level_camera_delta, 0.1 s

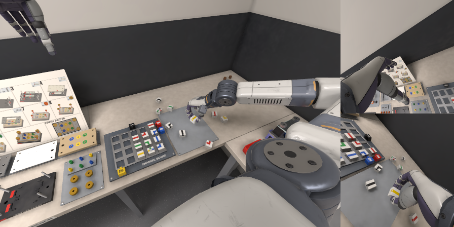R 114 491 456, 0 100 0, -67 0 74, 24, tips 15 26 124, 24 65 125, 7 65 125, -10 40 59, -21 40 53. L -325 135 394, 0 100 0, 61 0 -79, 96, tips 15 12 123, 21 -106 124, 4 -106 125, -13 -107 122, -28 -104 102. Base. Camera 1430, 0 71 70, 100 0 0

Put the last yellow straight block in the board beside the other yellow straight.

R448499467500506500485t500507498i499496500m500496499r500500500l500501499 L500500501 B500500500
